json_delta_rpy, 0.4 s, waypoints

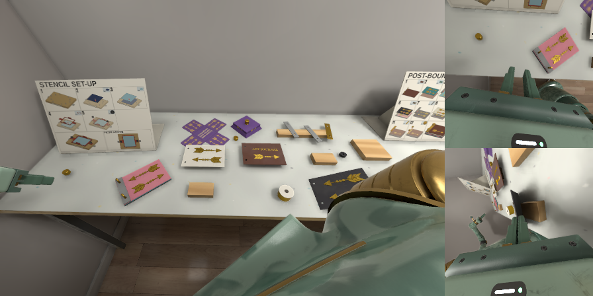R 74 -595 83, 67 58 -46, -27 -38 -88, 1. L 583 221 171, 34 -33 -88, -70 -71 0, 19. Base. Head -34 47. Camera 126 -45 539, 56 -38 -73, -57 -83 0

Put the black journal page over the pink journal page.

{"right": {"position": {"x": 46.5, "y": 45.8, "z": 52.4}, "rotation": {"roll": 0.3, "pitch": -0.3, "yaw": -0.1}, "grip": 0.00}, "left": {"position": {"x": 0.4, "y": 0.0, "z": 0.2}}, "base": {"forward": 0.0, "left": 0.1, "turn_left": 0.0}}
